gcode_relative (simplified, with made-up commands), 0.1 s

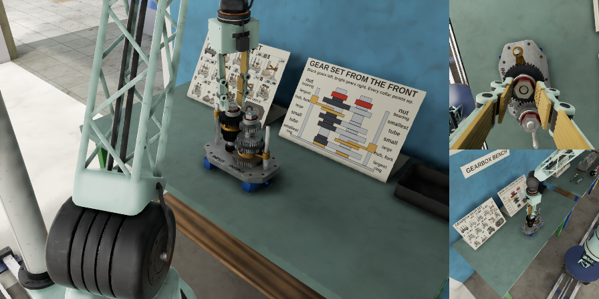R 659 348 246, 0 0 -100, 95 -32 0, 41. Camera -160 -394 798, 61 57 -55, 69 -73 0

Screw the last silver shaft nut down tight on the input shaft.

G91 G1 X0.0 Y0.0 Z0.0 A0.0 B0.0 C9.0 S41.3
